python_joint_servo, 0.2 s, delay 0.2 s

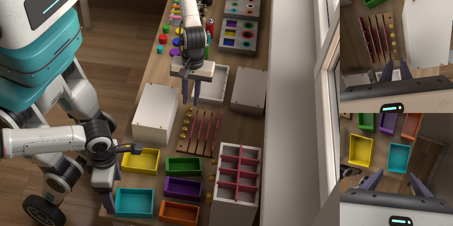R joints 88 55 -103 98 -95 73 20, 480 -291 66, 5 2 -100, 40 -91 0, 94. L joints 97 20 -118 79 -77 66 -22, 524 117 64, 0 0 -100, -97 -23 0, 24. Torso joints 347. Base. Camera 871 -745 1090, -28 58 -76, 90 44 0
right.servo_j([1.530, 0.956, -1.794, 1.712, -1.650, 1.272, 0.355])
right.gripper.move(0.094)
left.servo_j([1.697, 0.348, -2.068, 1.371, -1.347, 1.152, -0.393])
left.gripper.move(0.024)
torso.move(0.347)
base.move(0.000, 0.000, 0.000)

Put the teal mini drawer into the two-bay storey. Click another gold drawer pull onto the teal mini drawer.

right.servo_j([1.465, 0.930, -1.810, 1.668, -1.688, 1.206, 0.352])
left.servo_j([1.647, 0.329, -2.080, 1.334, -1.370, 1.117, -0.398])
